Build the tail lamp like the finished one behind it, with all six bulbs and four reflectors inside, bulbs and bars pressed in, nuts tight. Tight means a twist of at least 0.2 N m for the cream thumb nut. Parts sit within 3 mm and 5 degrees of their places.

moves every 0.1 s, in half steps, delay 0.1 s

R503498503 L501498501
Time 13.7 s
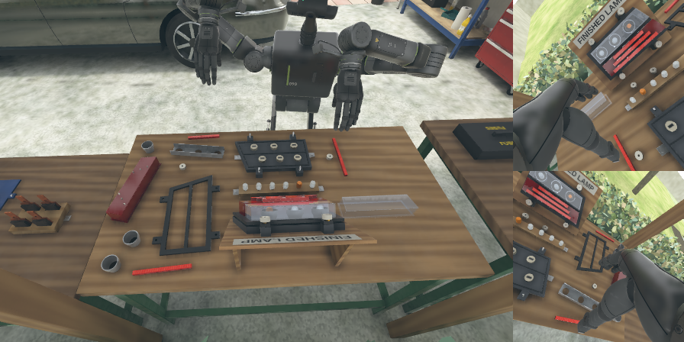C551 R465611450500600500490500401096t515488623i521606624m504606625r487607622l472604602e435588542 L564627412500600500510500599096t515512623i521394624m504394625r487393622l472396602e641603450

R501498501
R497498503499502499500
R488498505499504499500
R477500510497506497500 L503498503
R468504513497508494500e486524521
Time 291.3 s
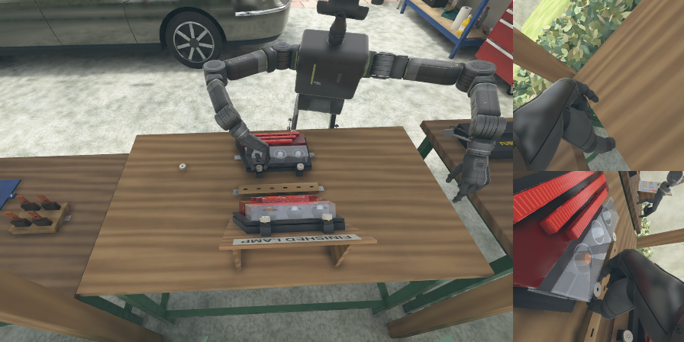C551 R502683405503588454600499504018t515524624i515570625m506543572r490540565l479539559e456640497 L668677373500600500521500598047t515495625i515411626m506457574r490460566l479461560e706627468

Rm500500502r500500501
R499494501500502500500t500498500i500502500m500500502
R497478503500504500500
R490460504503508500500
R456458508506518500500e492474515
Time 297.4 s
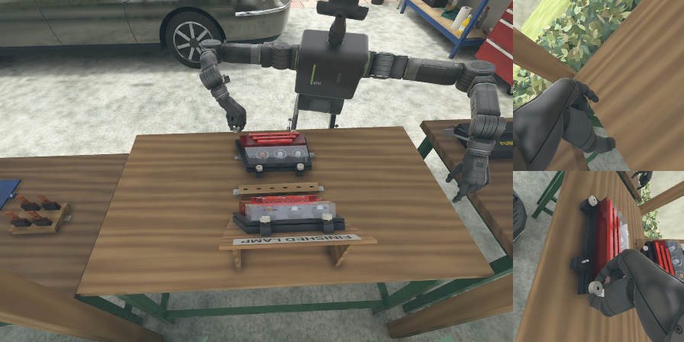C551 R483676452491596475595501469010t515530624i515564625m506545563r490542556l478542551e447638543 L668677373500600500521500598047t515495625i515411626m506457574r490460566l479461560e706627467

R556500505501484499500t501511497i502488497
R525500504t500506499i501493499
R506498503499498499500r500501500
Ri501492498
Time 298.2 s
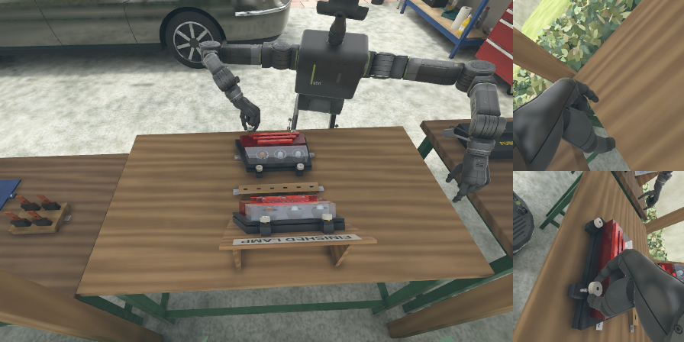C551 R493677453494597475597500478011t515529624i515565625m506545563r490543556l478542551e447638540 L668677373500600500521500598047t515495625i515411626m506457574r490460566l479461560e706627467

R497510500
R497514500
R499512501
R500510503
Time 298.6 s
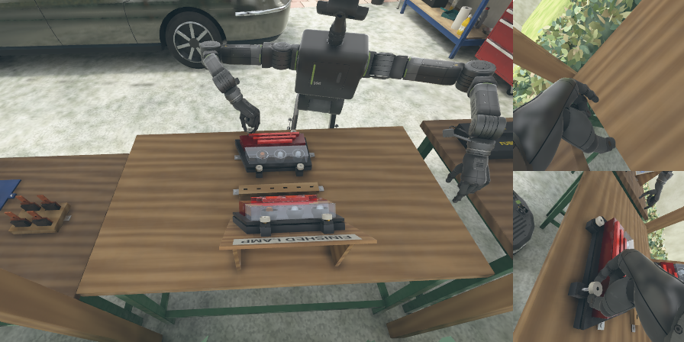C551 R492679453494597475597500478011t515529624i515564625m506545563r490543556l478542551e447638540 L668677373500600500521500598047t515495625i515411626m506457574r490460566l479461560e706627467

R500508503
R500508503
R500508503
R500510503
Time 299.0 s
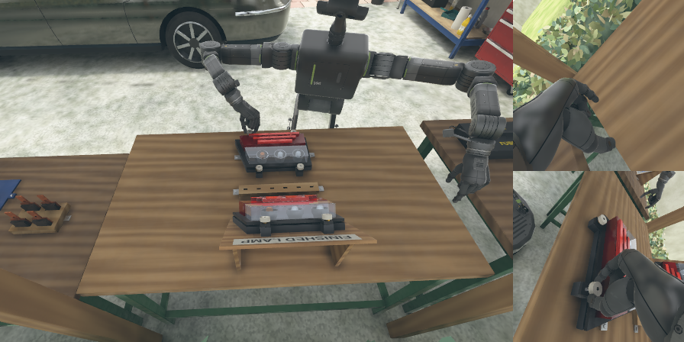C551 R492681453494597475597500478011t515529624i515564625m506545563r490543556l478542551e447639540 L668677373500600500521500598047t515495625i515411626m506457574r490460566l479461560e706627467

R500508500
R500504500
hold
hold
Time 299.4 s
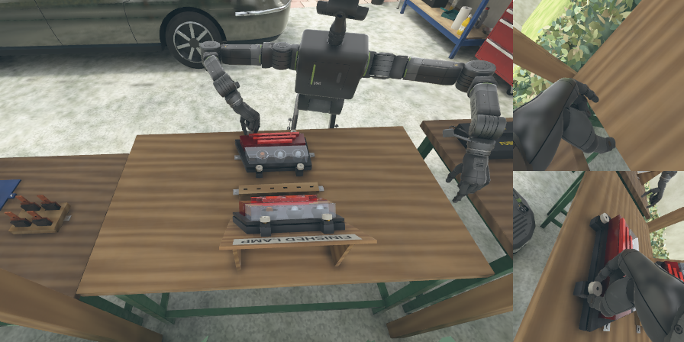C551 R492683453494597475597500478011t515529624i515564625m506545563r490543556l478542551e447639540 L668677373500600500521500598047t515495625i515411626m506457574r490460566l479461560e706627467

Rt500504499i501497499
Rt501500500i500499500
Rt500499500i500501500
Rt500498500i500501500
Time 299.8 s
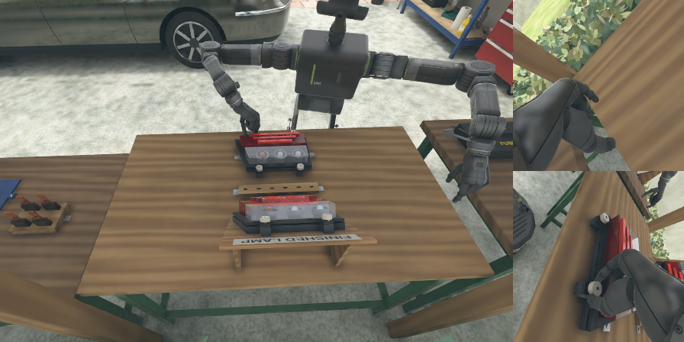C551 R492683453494597475597500478012t516528624i515566626m506545563r490543556l478542551e447639540 L668677373500600500521500598047t515495625i515411626m506457574r490460566l479461560e706627467

Rt499498500i500502500
R500498503t500497500i500503500
Rt500497500i500503500
Rm500499504r500499504l500499501
Rm500500506l501498505
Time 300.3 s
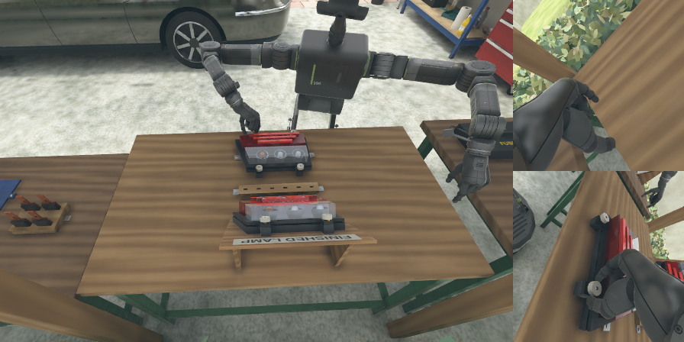C551 R492683453494597475597500478018t515524624i515569626m506545564r490542557l478541551e447639540 L668677373500600500521500598047t515495625i515411626m506457574r490460566l479461560e706627467

Rm500500506l500499504
Rm500500503r500497504l500499503
Rm500500502r500498504l501498503
Rm500500502l501498503
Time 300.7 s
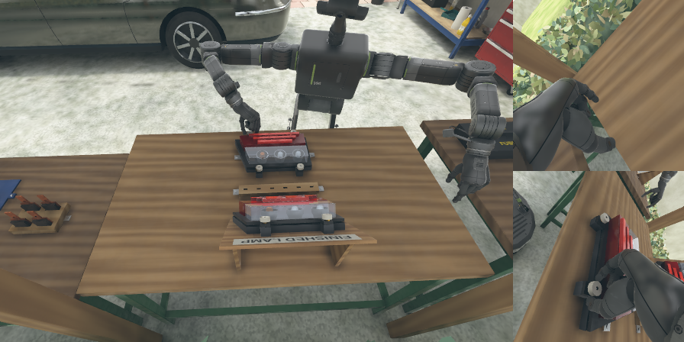C551 R492683453494597475597500478018t515524624i515570626m506544570r490539563l478539556e447639540 L668677373500600500521500598047t515495625i515411626m506457574r490460566l479461560e706627467

Rr500500502
Rm500500502r500500502l500500502
Rm500500502
Rr500501501 Lt500502500i501497500m500500504
Rl500501501 Lt500507500i503492500m499496522
Rm500499501 Lt500513500i506488500m499475543
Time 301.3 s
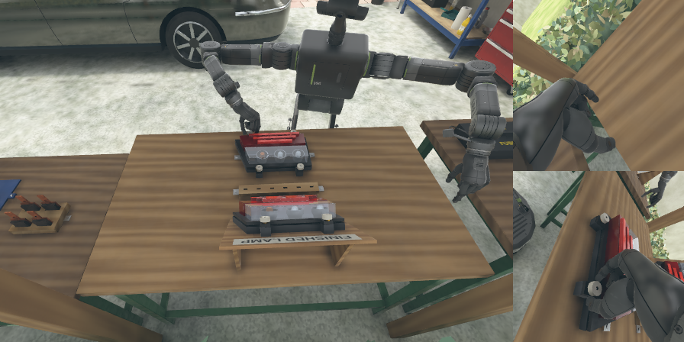C551 R492683453494597475597500478018t515524624i515570626m507544573r490540566l478538559e447639540 L668677373500600500521500598048t515496625i516409626m506457576r490460566l479461560e706627467

Lt500514498i506489499m500451544
Lt500510498i506492498m501442528
Lm501462509
Lm501480501
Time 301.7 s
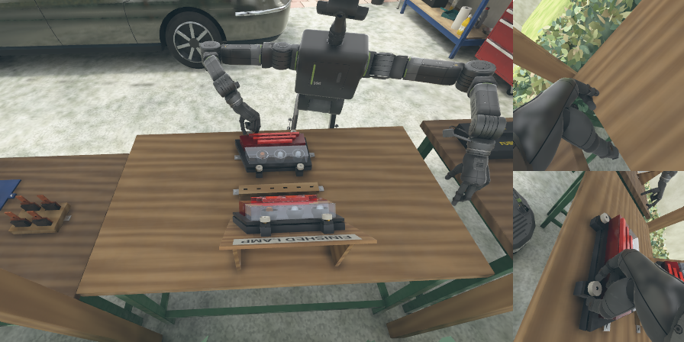C551 R492683453494597475597500478017t515524624i515570626m507543574r490540566l478539560e447639540 L668677373500600500521500598094t515511623i523399626m506405626r490460566l479461560e706627467

hold
hold
R500480503
R500460503
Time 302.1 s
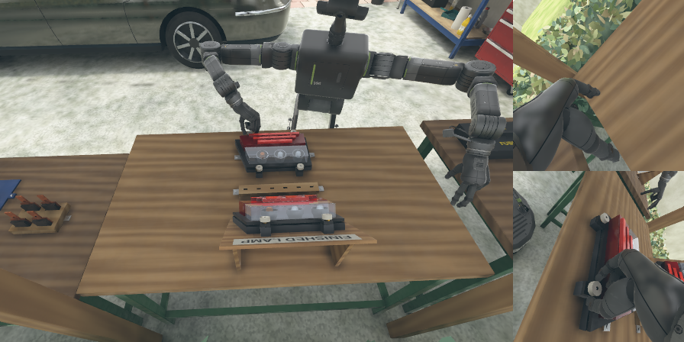C551 R492683453494597475597500478017t515524624i515570626m507543574r490540566l478539560e447639540 L668677373500600500521500598096t515512623i524399626m506394626r490460566l479461560e706627467

R501444501
R501446501
R500464503
hold
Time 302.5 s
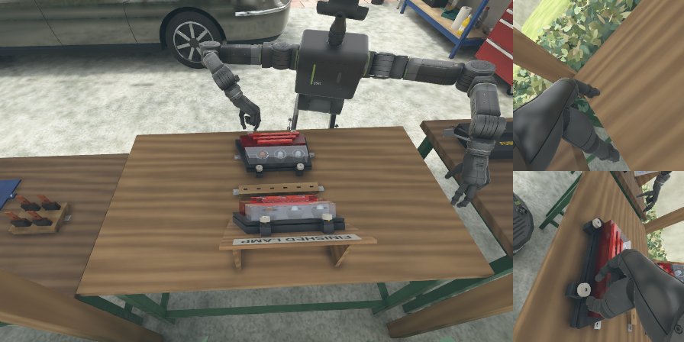C551 R492673453494597475597500478017t515524624i515570626m507543574r490540566l478539560e447637539 L668677373500600500521500598096t515512623i524399626m506394626r490460566l479461560e706627467

hold
R500498500
hold
hold
Rt500498500i500503500m499500502
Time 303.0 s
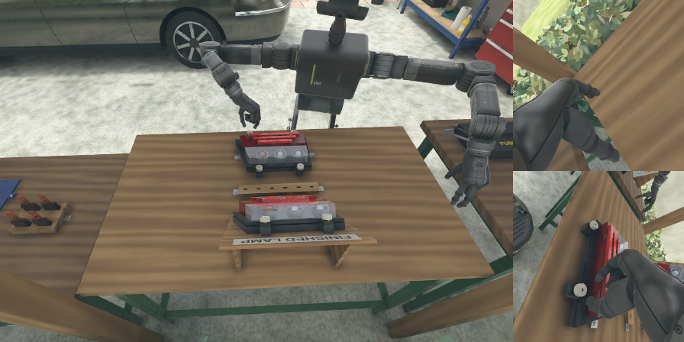C551 R492672453494597475597500478017t515524624i515570626m507543574r490540566l478539560e447637539 L668677373500600500521500598096t515512623i524399626m506394626r490460566l479461560e706627467

Rt500489502i501513502m499502516
Rt500476501i503525501m498514536
Rt500469499i505527500m499545547
Rt500474497i506522497m500559534
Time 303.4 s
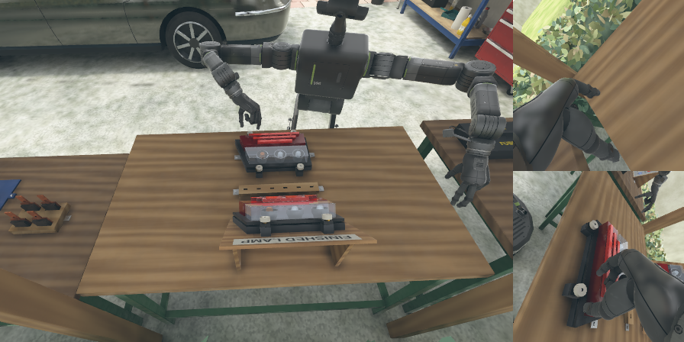C551 R492672453494597475597500478057t515503626i518593627m504557610r490540566l478539560e447637539 L668677373500600500521500598096t515512623i524399626m506394626r490460566l479461560e706627467

Ri506513497m502543515
Rm502525501
hold
Rm500506500
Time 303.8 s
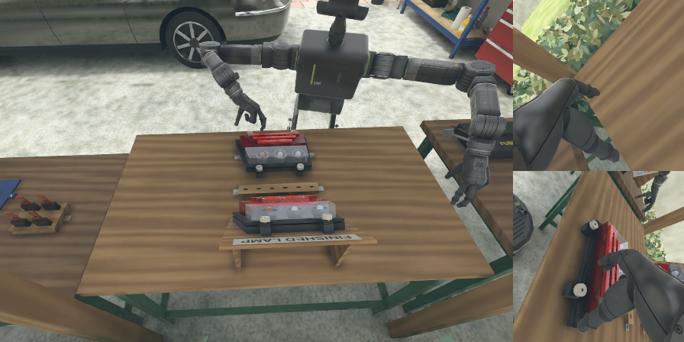C551 R492672453494597475597500478096t515488623i524606624m506604625r490540566l478539560e447637539 L668677373500600500521500598096t515512623i524399626m506394626r490460566l479461560e706627467

hold
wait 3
R500500503496494498500t500510501i500490501m500494500 L493478507499506499500t500489502i500503500m500506500
R498502504496488498500t500515501i500485501m500489500 L482458513499514496500t500483502i500508500m500511500
R498504504494484497500t500515501i500485501m500488500e497494503 L458442528497524494500t500484501i500508499m500511500
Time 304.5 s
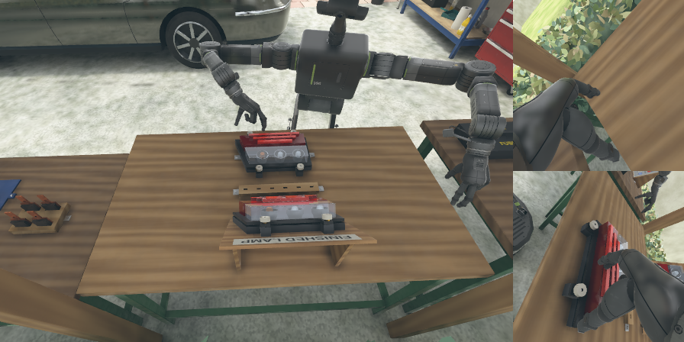C551 R492672453495596473598499480094t515493624i524600625m506603625r490540566l478539560e447638539 L667675373501600500523500597093t515507624i523402627m506397626r490460566l479461560e706627468

R497506503496484498500t500512500i500488500m500488500 L436440542496530493500t500488500m500511500
R497506503493484498500t500513500i500487500m500488500 L414444557496534493500t500489500i500506499m500512500
R498510504496482498500t500514500i500488500m500488500 L402454565496534493500t500487500i500511500m500512500
R500508503496484498500t500513500i500488500m500488500 L392464569495534494500t500486500i500512500m500512500e493484495
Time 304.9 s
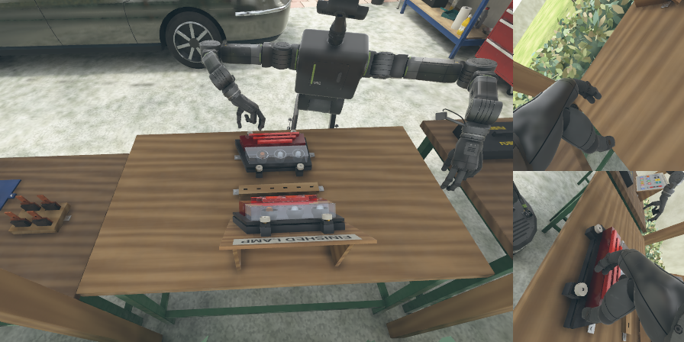C551 R492674453500595469600497491060t515510624i524582625m506588625r490540566l478539560e447637539 L654664382505600497543501590064t515490625i523411625m506412626r490460566l479461560e707624469

R500508503496484498500t500510500i500489500m500488500 L389472571495534494500t500490500i500511500m500512500e490480492
R500508503494484497500t500508500i500495500m500488500 L388478573495534494500t500492500i500512500m500512500e486474488
R498510504494484497500t500502500i500496500m500495500 L389482574496532496500t500498500i500510500m500506500e481472482
R499508501497484497500t500503500m500495500 L392484571494530497500t500498500i500505500m500506500
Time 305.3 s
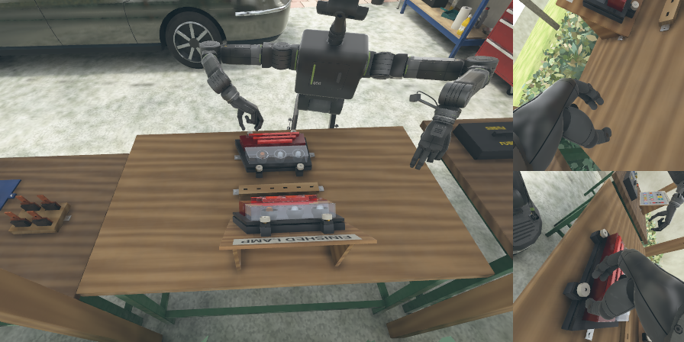C551 R492676453505594467600496503034t515523625i524571625m506573625r490540566l478539560e447637539 L632659396509599491563502578036t515477625i523426626m506427626r490460566l479461560e704619467

R500508503499486499500t500502499i500496499m500498499 L392490571494530497500t500499499m500502499
R501504501499492499500t500501500i500499500m500498500 L389492571494530497500t500493498i500502499m500505498r500499498l500500499
Rt500504499i500497499m500498499 L390496573494530497500t500499500i500502500m500501500r499500500l500501500e452460462
Rt501510498i499495499m500495499r500500498l501500498 L390498573494530497500t500495499i500504499m500503499r500500499l500500499e445456461
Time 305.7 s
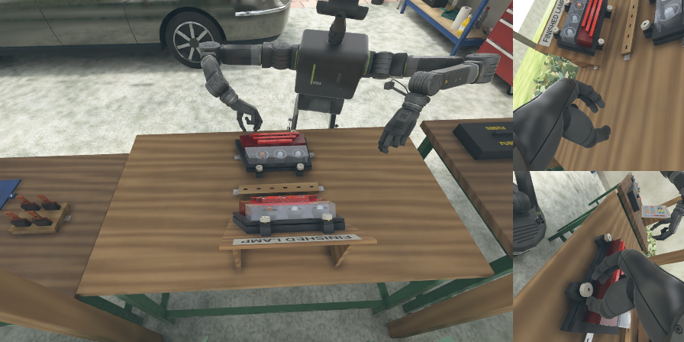C551 R492678453509594466599494511030t515524624i524569625m506570625r490540566l478539560e447638538 L610657409509598485577503563028t515473623i523430625m506431624r490460565l479461559e697613460

Rt500499500i500501500m500499500r500500501l501500500 L390500573494530497500t501491498i500505499m500504499r500500497l500500497e437456457
Rt500497501r500500501 L390504573493530498500t500502500i500499500m500499500r500500501l500500501e430460456
Rr500500501l500500501 L392504571493530498500t500505501l500500501e421462455
L393510573493530498500r500500502e414464456
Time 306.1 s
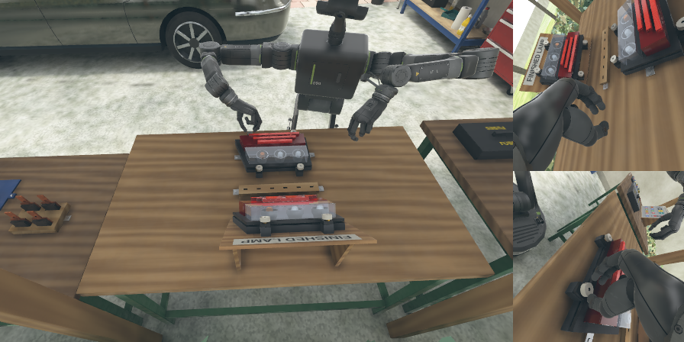C551 R492678453509594466599494510028t515526624i524569625m506569625r490540566l479539559e447638538 L588658424508597478589503546022t515470623i523433625m506433624r490460565l479461559e682604451

Rt500499500 L395512571493530498500m500499501e404470457
L393516573493530501500e397474461
L395520571493530501500e390480465
L396528570493532501500e387488468
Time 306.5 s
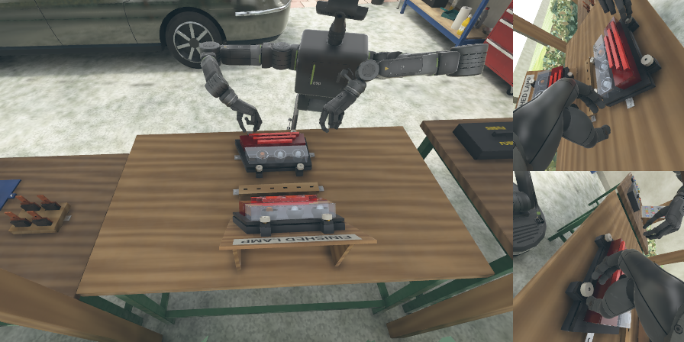C551 R492678453509594466599494510030t515525624i524569625m506569625r490540566l479539559e447638538 L566661438504596473596504526030t515475624i523431625m506431625r490460566l478461559e662599444

L399534570493532501500
L409544564491530502500
L420552554491528502500
L444558537494522503500
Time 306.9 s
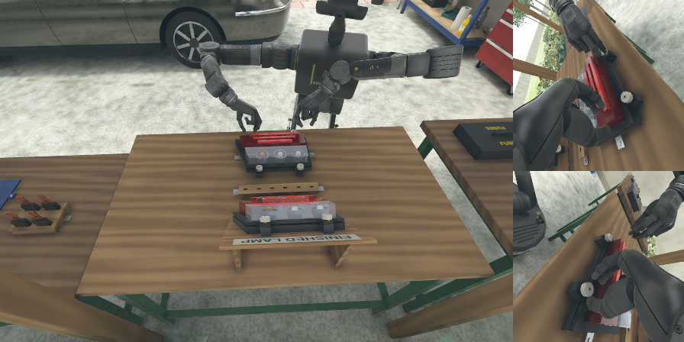C551 R492678453509594466599494510030t515524624i524569625m506569625r490540566l479539559e447638538 L546669451498594467600504505030t515475624i523431625m506431625r490460566l478461559e639601438

L469554523499512501500
R503496500 L490532509
L498512504
L501498501499500501500e499494501
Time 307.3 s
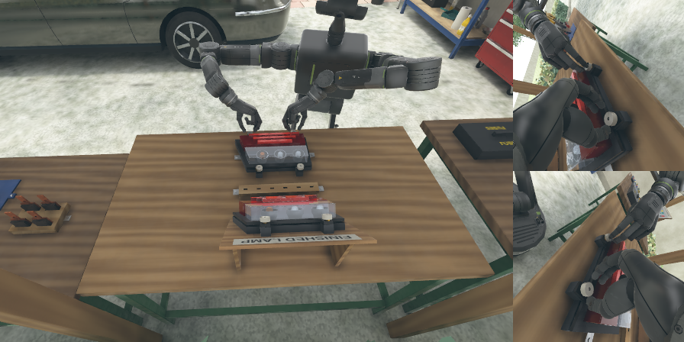C551 R492678453509594466599494510030t515524624i524569625m506569625r490540566l479539559e447638537 L540678455495594466600505497030t515475624i523431625m506431625r490460566l478461559e633606436

L503498503
hold
hold
L503498500
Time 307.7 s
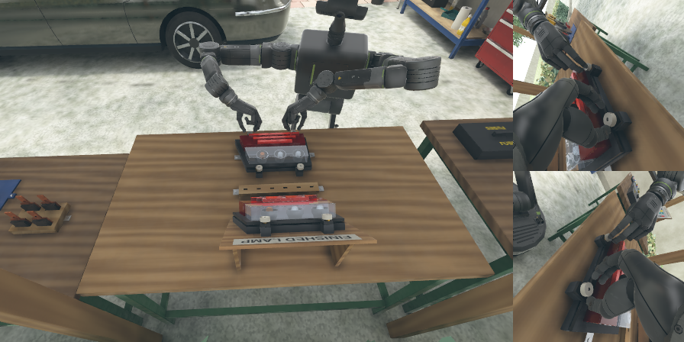C551 R492677453509594466599494510030t515524624i524569625m506569625r490540566l479539559e447638537 L540678455494594466600505497030t515475624i523431625m506431625r490460566l478461559e633606436

hold
R504498502 L506498500
L507498499
hold
L503498500
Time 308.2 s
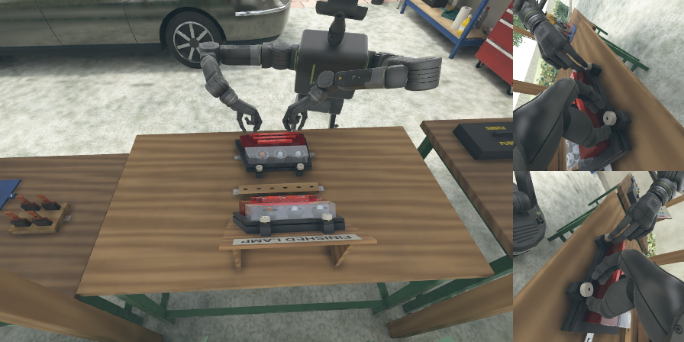C551 R492678453509594466599494510030t515524624i524569625m506569625r490540566l479539559e447638537 L540678455494594466600505497030t515475624i523431625m506431625r490460566l478461559e633606436

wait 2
R522502485499498501500 L518504481
R538508471500498503500 L530512465
R537516472 L527520467
R516520488 L513522488
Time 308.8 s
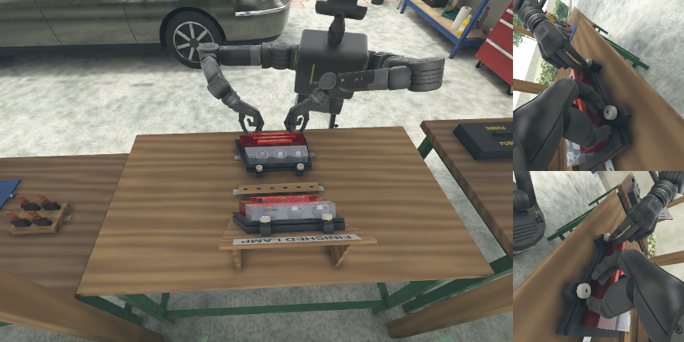C551 R496679449508594466599495511030t515524624i524569625m506569625r490540566l479539559e447638531 L543679450494594466600505497030t515475624i523430625m506431625r490460566l478461559e639608435

R501520501 L504524499
R498514507 L506526503500500497500
R501508518 L508526517i501501501
R503502536 L513524535i502500502
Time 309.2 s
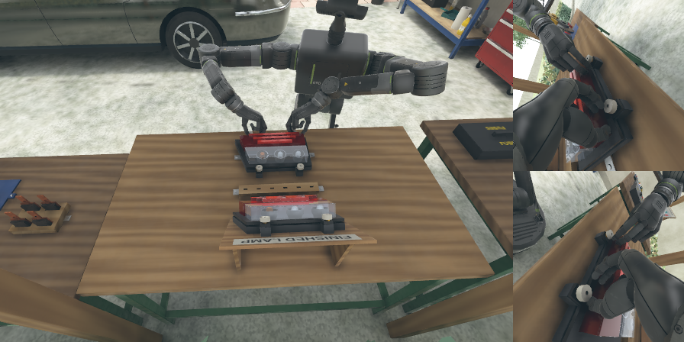C551 R497682449508594466599496511029t512525624i524569625m506569625r490540566l479539559e447639533 L543680450491593465600508497029t515475624i522431624m506431625r490460566l478461559e639610434

R500500551 L513524556i502500502e468502497
R493500558t509503500 L508524566
R467498541t512508500 L476526548i504505501
R443496509t513513499 L444522519
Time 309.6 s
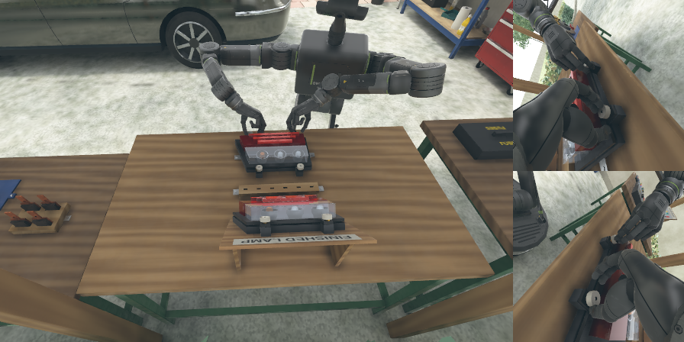C551 R495683457508594466599496511037t511517625i524569625m506569625r490540566l479539559e447639542 L544681458491593465600508497029t515475624i523429626m505433624r490460566l478461559e634610434

R449496474t503505500 L445516493i501501499
R478498458t499500500 L469510469m502488506
R498498445t497499500 L492500450i499499499m500497501e510492502
R507500442t497499500m499489498e500494446 L504500439t495496500e524494500
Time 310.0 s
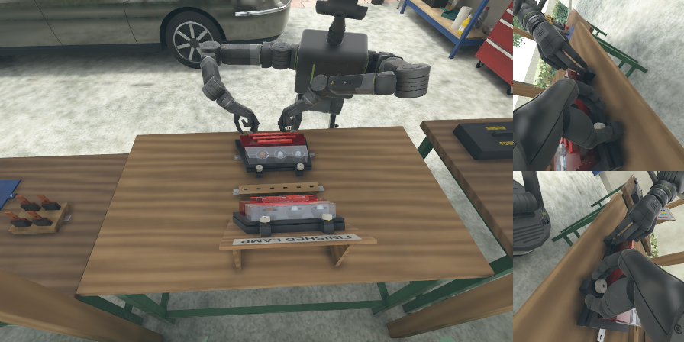C551 R488682454509594466599495512034t517525624i524570625m507579627r490540566l479539559e447639537 L535683457494594466600505497034t522479624i524432625m507430626r490460566l478461559e628611435

R533502462m499488498e502494463 L532502449m500501499
R559502490i498491499e501494486 L558504472t488490499
R554500524m500500501e499498514 L556500517t495494499
R528496545i500499500m500502500 L535500541t496498500
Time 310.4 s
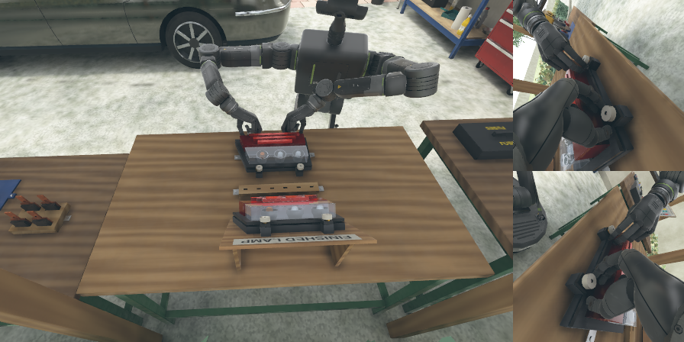C551 R496683448508594467599495512028t515525624i524569625m506567625r490540566l479539560e447638532 L542683449494594466600505497028t514473624i524430625m507431625r490460566l478461559e637611434

R506494557 L514498557t499501500
R496494561t506504500 L504498567t501502500i501510499
R468494540t510510499m500501500 L475498550t502502500i500514498
R443496506t508512499 L448498520i500508499m500510498
